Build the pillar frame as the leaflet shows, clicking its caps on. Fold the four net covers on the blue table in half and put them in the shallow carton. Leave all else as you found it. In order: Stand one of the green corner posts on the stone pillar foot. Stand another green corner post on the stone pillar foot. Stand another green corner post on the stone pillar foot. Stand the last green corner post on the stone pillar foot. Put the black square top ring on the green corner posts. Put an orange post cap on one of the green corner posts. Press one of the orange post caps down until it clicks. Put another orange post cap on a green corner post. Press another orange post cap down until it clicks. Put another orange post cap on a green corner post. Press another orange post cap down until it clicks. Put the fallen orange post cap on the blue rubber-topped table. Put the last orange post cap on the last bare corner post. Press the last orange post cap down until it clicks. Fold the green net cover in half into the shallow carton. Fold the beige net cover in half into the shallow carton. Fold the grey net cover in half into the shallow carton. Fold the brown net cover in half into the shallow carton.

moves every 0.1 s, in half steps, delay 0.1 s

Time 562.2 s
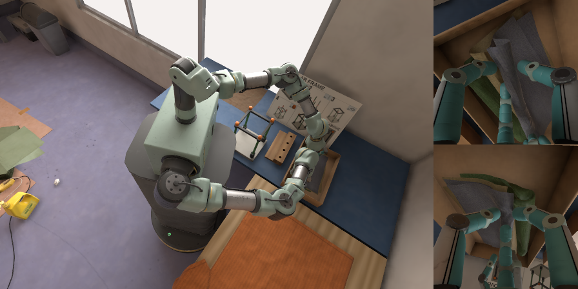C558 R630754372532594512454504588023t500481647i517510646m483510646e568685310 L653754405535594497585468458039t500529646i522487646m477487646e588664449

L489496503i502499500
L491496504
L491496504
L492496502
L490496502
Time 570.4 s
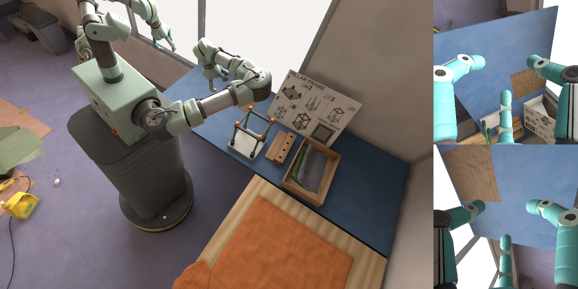C558 R513694468525593528409533474063t500460647i534520647m466520646e547634396 L444692529526593528517468593064t500540647i534480646m465480647e364624524

B501513547
B501510536
B500507525
B500504514
hold
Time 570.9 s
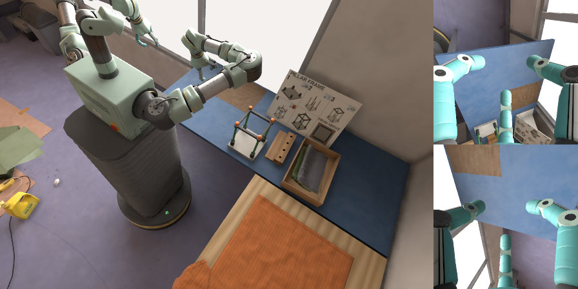C558 R498694484521593531413533462063t500460647i534520647m466520646e541634421 L422692535522593531504467594064t500540647i534480646m465480647e341624519

hold
hold
hold
hold
hold
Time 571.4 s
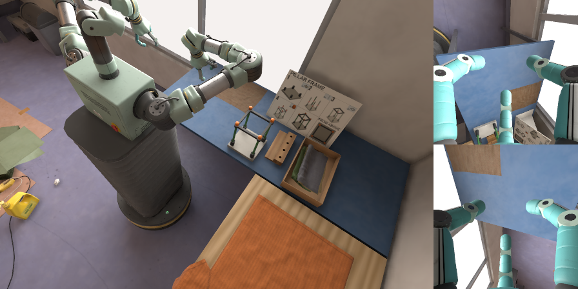C558 R498695484521593531413532462063t500460647i534520647m466520646e541634422 L422691535521593531504467594064t500540647i534480646m465480647e340624518

hold
hold
hold
R506512506
R514526516499500502500
R524550531
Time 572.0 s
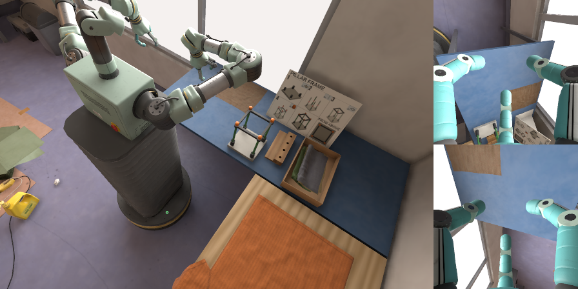C558 R498695484521593531413533462063t500460647i534520647m466520646e541634422 L422691535521593531504467594064t500540647i534480646m465480647e340624518

R532566542496500503500
R537576549496500503500
R538582552495502504500
R538582552
R538582552498502504500
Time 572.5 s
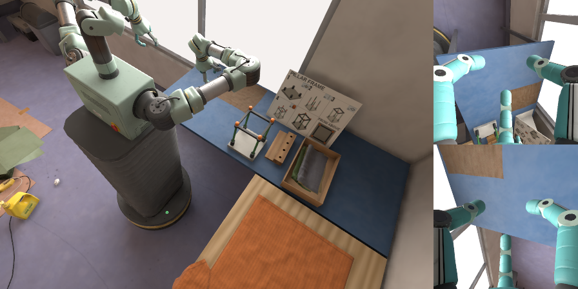C558 R504708493519594529413530461063t500460647i534520647m466520646e542644425 L422692535521593531504467594064t500540647i534480646m465480647e340624518

R539582550496500503500
R538580552495500504500
R538582552
R538582552498500504500
R538582552498500504500
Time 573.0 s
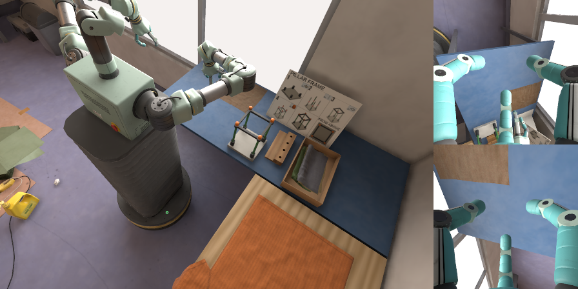C558 R512725504517595526412526461063t500460647i534520647m466520646e540656430 L422691535521593531504467594064t500540647i534480646m465480647e340624518

R539580550498502504500
R539580550496502503500
R538580552496502503500
R538582552496500503500
R536578551498500504500
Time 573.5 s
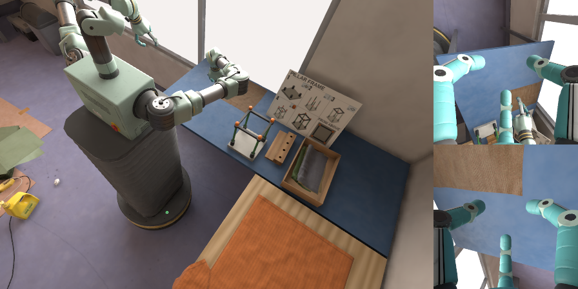C558 R520743515514596523411523461063t500460647i534520647m466520646e535669437 L422691535521593531504467594064t500540647i534480646m465480647e340624518

R532568542498500504500
R525556534
R515552519
R507552508
R503542499
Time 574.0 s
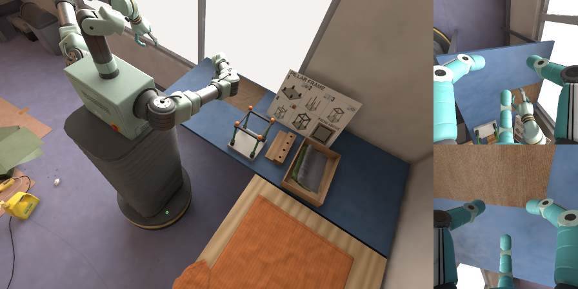C558 R526757524512597521410520461063t500460647i534520647m466520646e527679444 L422692535521593531504467594064t500540647i534480646m465480647e340624518

R500528496
R500516496
R500510496
R499506497
hold
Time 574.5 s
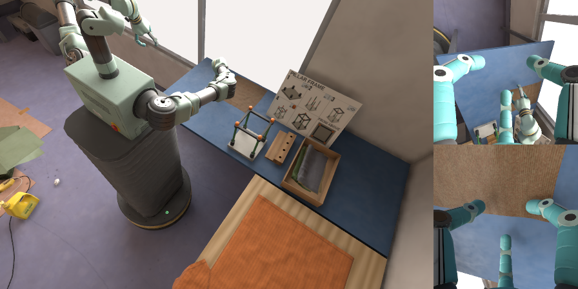C558 R526763524512597521410520461063t500460647i534520646m466520646e524683445 L422691535521593531504467594064t500540647i534480646m465480647e340624518

hold
Ri501501501
hold
hold
R491502495
R480502491
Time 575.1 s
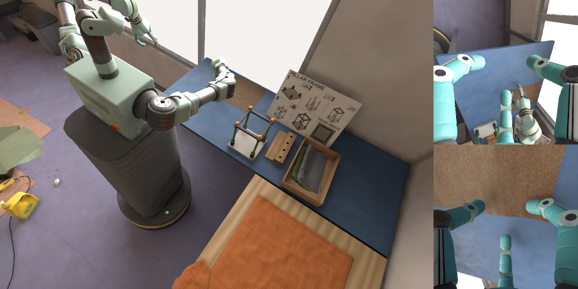C558 R526764524512597521410520461063t500460647i534519646m466520646e524684445 L421691535521593531504467594064t500540647i534480646m465480647e340624518

R463502489i501502501
R448502486
R439500483i501507501
R434500483i501508501
R434500483i501510501
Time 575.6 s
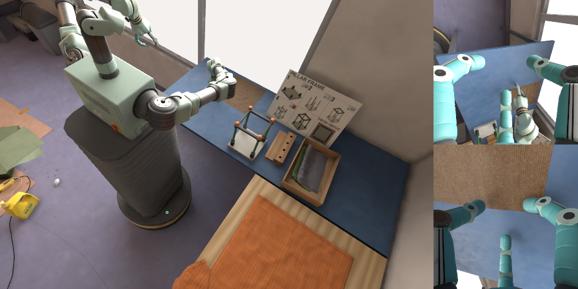C558 R519764523513597521411521460062t500460647i534515646m466520646e524683445 L422691535521593531504467594064t500540647i534480646m465480647e340624518

R436500484
R437502482i501510501
R437502482
R436502484i502510502
R434502483
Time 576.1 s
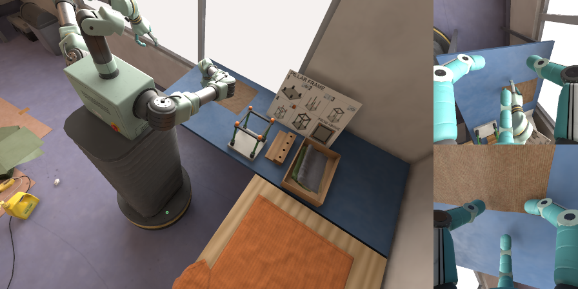C558 R507764520513597521410521460062t500460647i533518646m466520646e524683445 L422691535521593531504467594064t500540647i534480646m465480647e340624518

R434502483i503511502
R432502482
R434502483
R432502482i503512501
R434504483
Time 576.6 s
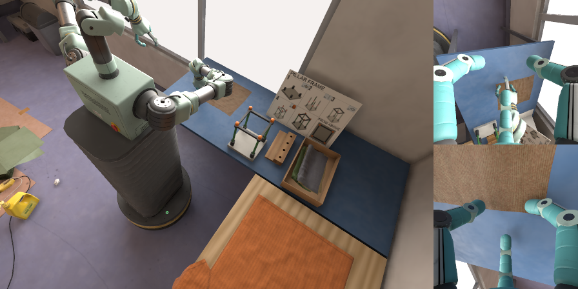C558 R495763518513597521411521460062t500460647i534518647m466520646e521683448 L422691535521593531504467594064t500540647i534480646m465480647e340624518

R435504481i504512501e477502517
R435504481
R432502482i504512501
R434504483
R432504482
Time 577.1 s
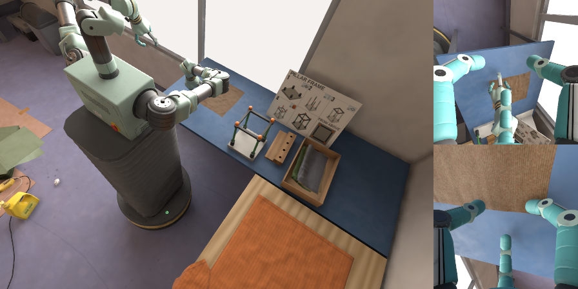C558 R482763516513597521411521460063t500460647i534519647m466520646e517683451 L422691535521593531504467594064t500540647i534480646m465480647e340624518

R435504481
R433504480i504512500
R433504480
R434504483i504512501
R434502483i504512501
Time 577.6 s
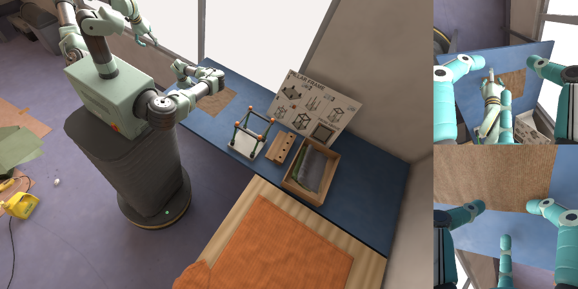C558 R470764513513597521411521460063t500460647i535520646m466520646e512684455 L422692535521593531504467594064t500540647i534480646m465480647e340624518

R435502481
R433502480i503512501
R435504481
R435504481
R437504482i502511502
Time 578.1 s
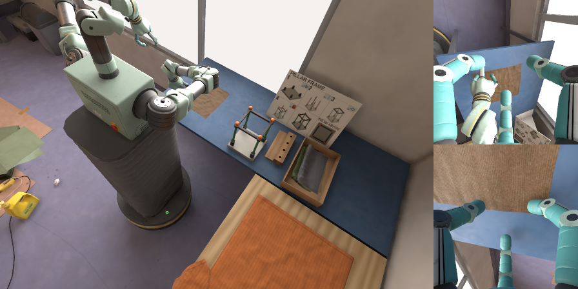C558 R458763511513597521411521460064t500460647i535521646m466520646e505685458 L422691535521593531504467594064t500540647i534480646m465480647e340624518

R443504483
R453502486i502511502
R469502490
hold
R492504494
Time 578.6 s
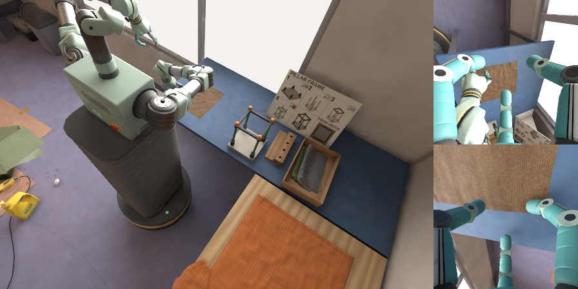C558 R449763509513597521411521460063t500460647i534520647m466520646e499685461 L422691535521593531504467594064t500540647i534480646m465480647e340624518

hold
hold
R496490495i503512501 L514516499496500503500
R496474495 L528536499494500503500
R496460495i504511501 L541554499493500505500
R504454497i502500500 L547558500492500507500
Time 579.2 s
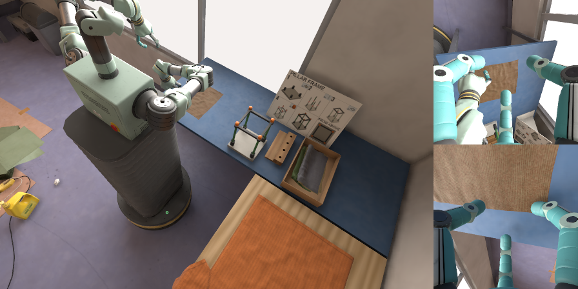C558 R448762509513597521410520460068t500460647i536529648m466520646e498685461 L424695535520594529504470595064t500540647i534480646m465480647e342624520

R517464493499500502500i499492499 L547558500492500507500
R534478491496500503500i498490499 L548558499490500506500
R557488487494500503500 L546558499491500504500
R574492485493500505500 L546558499491500504500
R588494483493500505500i499498500 L546558499492500507500
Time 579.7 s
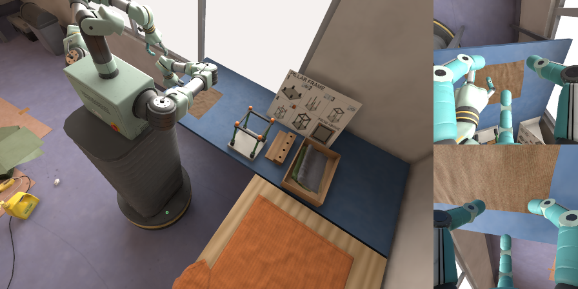C558 R454756508511598519410518460064t500460647i536521647m466520646e503681460 L433708536516596523506476597064t500540647i534480646m465480647e356628525

R593494484491500504500 L546558499492500507500
R594494482491498504500 L546558499492500507500
R594492482490500506500 L544556498493500505500
R594492482490500506500 L540550494493500505500
R593492484490500506500 L535542489494500503500
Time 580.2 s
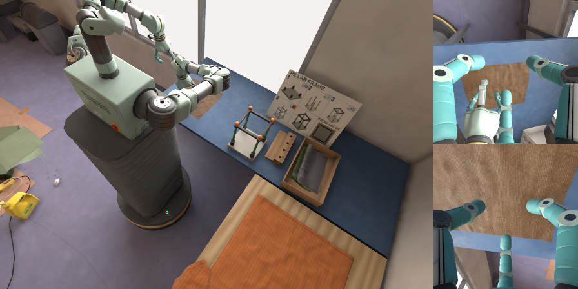C558 R473756504507599513410512459063t500460647i535520647m466520646e517679452 L443720536511598517507482598064t500540647i534480646m465480647e370634529

R594494482491498504500 L539542482494500503500
R594494482491498504500 L546550477494500503500
R594494482493498505500 L554558472491500504500
R594492482493500505500 L556562471490500506500e584542499
R594492482490500506500 L556562471490500506500
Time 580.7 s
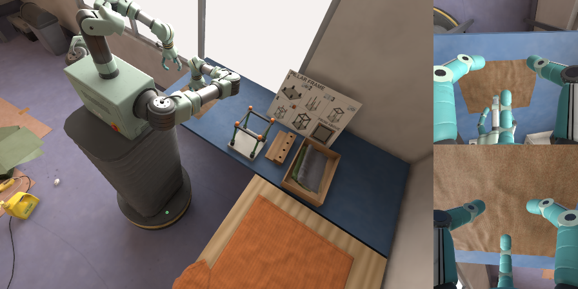C558 R491755501504600506410506457063t500460647i535520647m466520646e528677443 L452731533508599511507488599064t500540647i534480646m465480647e382641531

R591492483491500504500 L555562473492500507500
R578494485491500504500 L556562471493500505500
R559496486 L555560473493500505500
R536496492496500503500 L555560473491500504500
R516496495 L553560474490500506500
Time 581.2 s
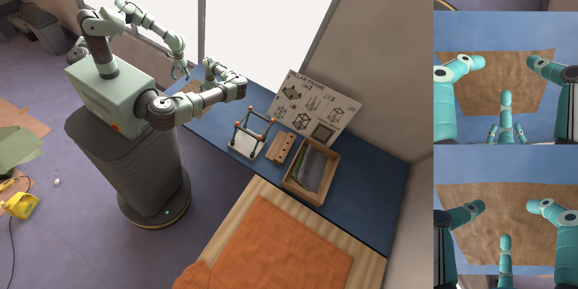C558 R508754498500600500410500457063t500460647i535520647m466520646e535674436 L463744527503600505507495600064t500540647i534480646m465480647e398650529

L544552476
L535540480494500503500
L523522487
hold
L502502496
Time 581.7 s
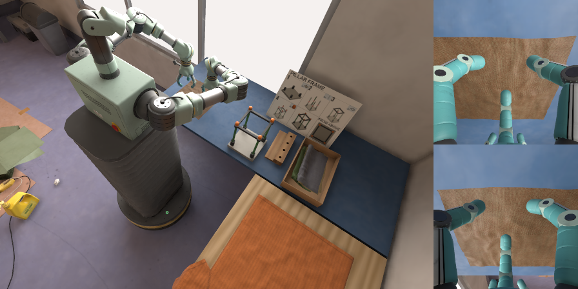C558 R509754498500600500410500457063t500460647i535520647m466520646e536674435 L471754523500600500507500600064t500540647i534480646m465480647e409659526

hold
hold
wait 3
R496498498 L496498500
hold
hold
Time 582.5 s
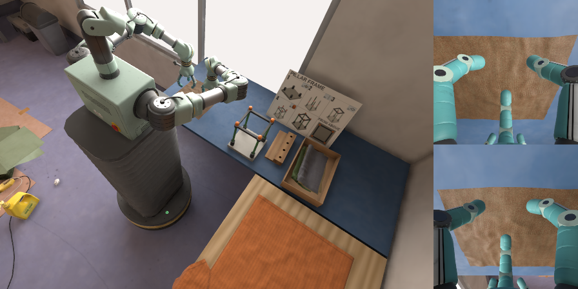C558 R509754498500600500410500457063t500460647i535520647m466520646e535674435 L471754523500600500507500600064t500540647i534480646m465480647e410660526

R498498499
R498498499
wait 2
R495510497 L495510497
R493524496501498498500 L492522494
R489536494 L490534493
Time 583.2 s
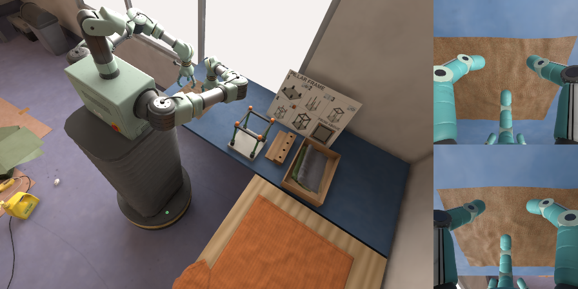C558 R509754498500600500410500457063t500460647i535520647m466520646e535675435 L471754523500600500507500600064t500540647i534480646m465480647e409660526

R489538494 L490538493502498501500
R488538496498498499500 L491538491
R489538494 L491538491
R491530495 L493530492
R495520497 L496520495e507514495
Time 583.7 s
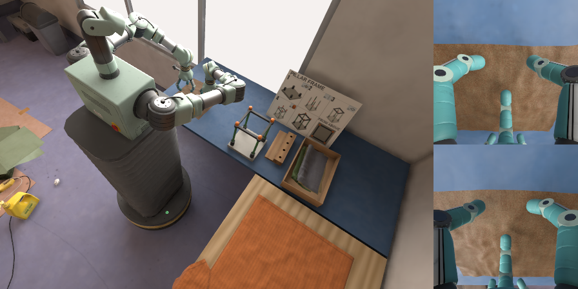C558 R507762497500600499410500456063t500460647i535520647m466520646e533680436 L470762522500600500507500600064t500540647i534480646m465480647e410666526

R496514498 L497514496
R499510497 L498510499
R499508497
hold
hold
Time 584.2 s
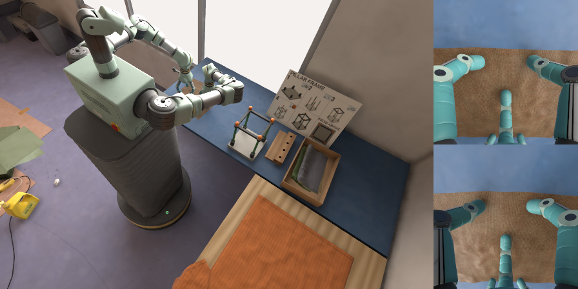C558 R506766497500600499410500456063t500460647i535520647m466520646e532681437 L469766522500600500507500600064t500540647i535480646m465480646e411667525

Rt500505500i496498500m503498501 Lt500496500i497502500m504502500
Lt500495500
Rt500506500m504498500
Rt500506500i495498500m504497500 Lt500495500i496502500m504502500
Rt500506500m505497500 Lt500495500
Rt500506500 Lt500495500i496502500m504502500
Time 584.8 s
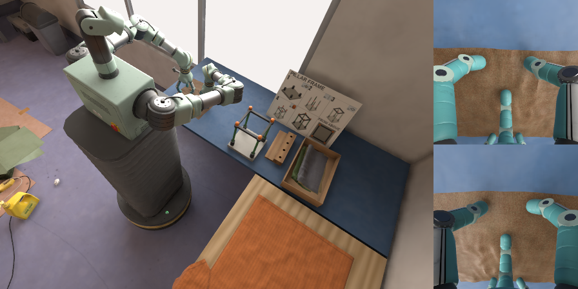C558 R506766497500600500410500456060t500464647i535520647m466520647e532682437 L469766522500600500506500600060t500536647i534481646m466481646e411668525

Rt500501499i499499499 Lt500495500i501500500m501500500
Rt500504499i496498499m504497499 Lt500495500i501500500
R500506496500500500500t500508498i492495498m508494498 L496504498t500494500
R500506496t500509498i490494498m510494497 Lm500501500
Lt500497499i498501500m502502500
Rt500506499i494497499m510494498 Lt500494498i493504499m507505499
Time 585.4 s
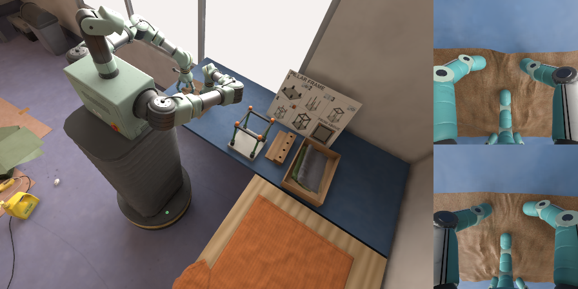C558 R506766498500600500410500455049t500472646i528516646m469518646e532682437 L469765522500600501506499600056t500530647i533480646m466479647e411667525

Ri496498499m510494498 Lt500491497i490506498m510507498
Rt500504499m510494498
Rt500504499i497498499m507496499 Lt500495499m510505498
Rt500504499i497498499m504497499 Lt500496499i496503499m509504498
Ri497498500 Li497502499m508504498
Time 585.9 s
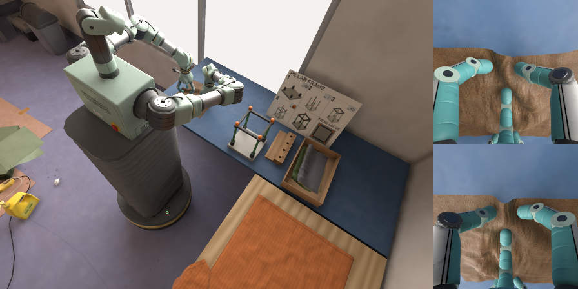C558 R506766498500600500410500455033t500478645i522513644m478513644e532682437 L470766521500600500507500600039t500521645i524486645m471484646e411668525

Rt500503500i497498500m503498500 Lt500497500i497502500m507504499
Rt500503500m502499500 Lt500497500i497502500m505503499
Rt500504500m502499500
Ri497498499m502499499 Lt500497500i497502500m503502500
Rt500505499m502499500 Lt500497500m503502500
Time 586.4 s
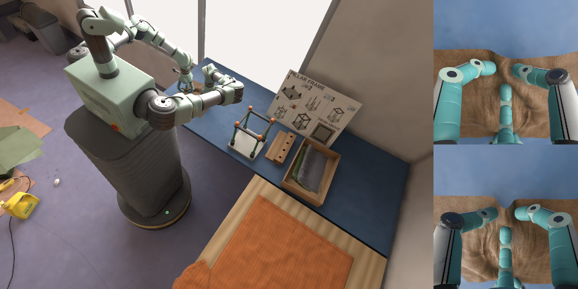C558 R507766498501600500410501456025t500480645i519511644m483510644e532682437 L469766522500600500507500600027t500517644i520488644m479488644e411668525

Rm502499500 Lt500497500i497502500
Rt500505499i498499500m502499500 Lt500496499i497502499m503502499
Ri498499500 Lt500496499i497502499
Rt500504499m502499500 Lt500496499m502501500
Rt500505499i499499500 Lt500496499i498501499m502501500
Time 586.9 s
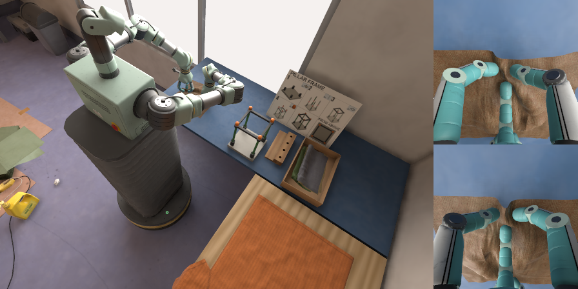C558 R507766498501600500410501456020t500482645i516510643m485509644e532682437 L469766522500600501507499600020t500515644i517490644m483490644e411667525

Ri499499500m502499500
Ri498499500 Lt500497500i498501500m502501500
Rt500504499i498499500m502499499
Rt500504499i498499500 Lt500497500i498501500
Rt500504499 Lt500497499m502501499
Rt500504499i499499500m502499500 Lt500496499i498501499
Rt500504499 Li498501500
Ri499499500 Lm502501500
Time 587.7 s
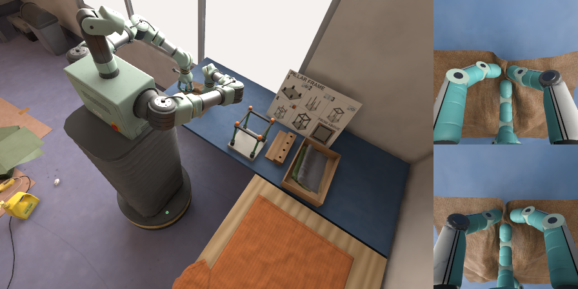C558 R507766498501600500410501456013t500486645i513508644m488507643e532682437 L469766522500600501507499600012t500510644i514492643m486492643e411667525

Rt500504499i498499500 Li498501500
Rm502499499 Lt500497499
Rt500504499i498499499 Lm502501499
Rt500504499 Li498501499
hold
Rt500504499i498499499m501499500
Li499501500
hold
Rm502499500
Rt500504499i498498500 Lt500497500m502502500
hold
Rt500505498 Lt500497499
Ri497498499m502499499 Lt500496499i498502500m503502499
Rt500505498 Li498502499
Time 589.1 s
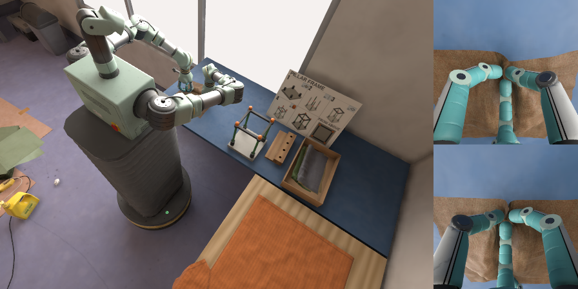C558 R507766497501600500410501456008t500489645i512507644m491505643e532682436 L469766522500600501507499600008t500508645i512493644m487492644e411667525

hold
Li497502499m503502499
Lt500496498
hold
Lm503503498
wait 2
R496498495 L497496496
R496492495 L497490496
R496484495 L499484497
R498476499i498499499 L499476497
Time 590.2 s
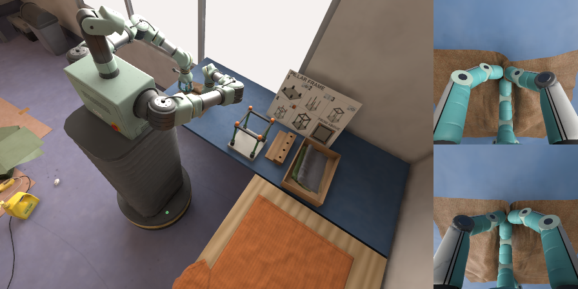C558 R507766497501600500410500456004t500492644i510506644m492505643e532682436 L469766522500600500507500600006t500507645i510493644m489493644e410667525

R498470499t500502500m502499500 L499470497
R498470499 L499470497
R497470496i498498499 L499470497
R498472499t500503499 L498472499
R498474499i497498499m502498499 L498474499
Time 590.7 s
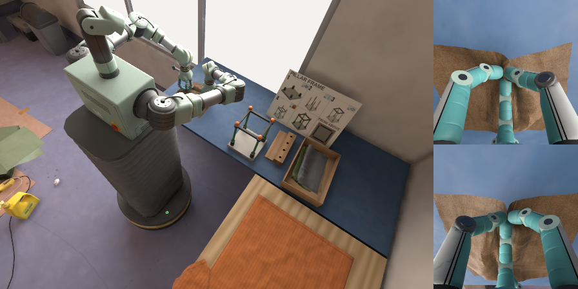C558 R506761497500600500410500456002t500493645i510506644m492505644e533679436 L469761521500600500507500600006t500507645i510493644m489493644e410664526

R498480499 L498480499
Ri497497499
R497492496t500503499m502499499 L499492497
hold
R498496499m503499499
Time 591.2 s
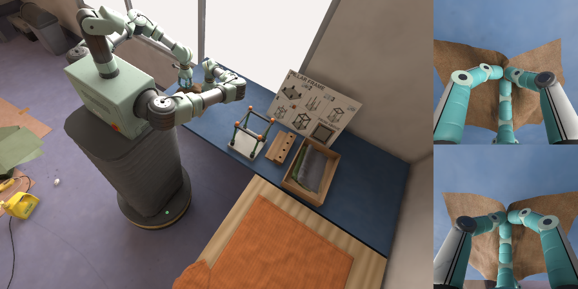C558 R506758497500600500410500456002t500493645i509506644m493504643e534677436 L469758522500600500507500600006t500507645i510493644m489493644e409662526

Rt500504498i496497498
Rm503498499
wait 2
R497488496503500499500 L498486499503500499500
R497476496505500496500 L496474498504500497500
R498456495507500495500 L497458496507500495500
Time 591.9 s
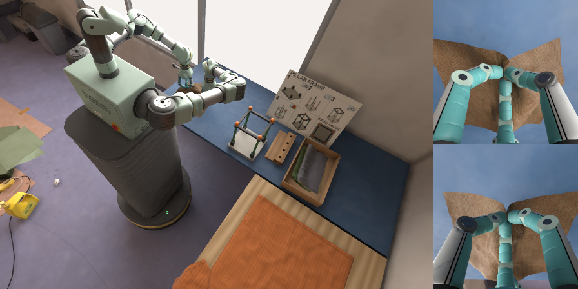C558 R506758497500600500410500456001t500493645i509506644m493504644e534676436 L469757521500600501507500600006t500507645i510493644m489493644e409661526

R497444494511500492500 L497446494510500494500
R497434494511500492500 L497436494511500492500
R495432493511502492500 L497432494512500490500
R496432495511502492500 L496432495512500490500e484446500
R494432494514500491500 L496434495512500490500e488448498
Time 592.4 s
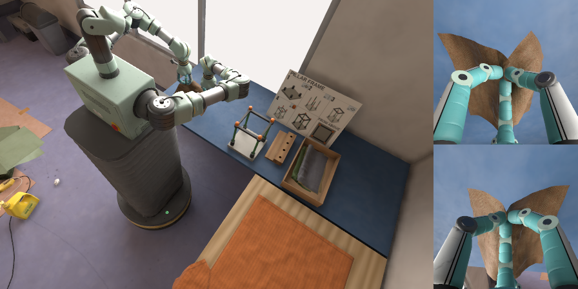C558 R506747497505600506411507456001t500493645i509506644m493504644e537670434 L469747521504600507506493600006t500507645i510493644m489493644e406652527

R496434495514500491500 L496434495513502493500e489444494
R496432495512500490500 L497432494511502492500
R496432495511502492500 L497432494512502490500
R495432493511500492500 L495432493512500490500
R495432493513500493500 L495434493514500491500
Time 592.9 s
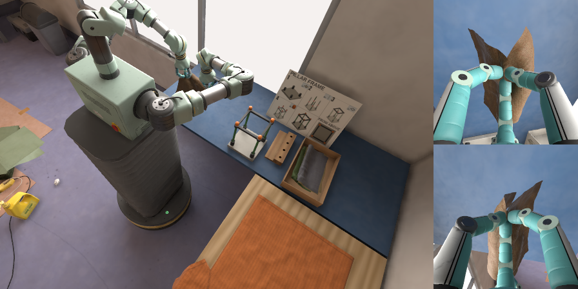C558 R506734496511598515411517457001t500493645i509506644m493504644e539662432 L469734521511598515507484598006t500507645i510493644m489493644e403641526

R495434493512500490500e505456491 L497432494513500493500
R496434495512502490500e500452496 L497434494513500493500
R496432495512502490500 L498432495511500492500
R496434495514500491500 L496434495512502490500
R494434494513500493500 L496434495512502490500
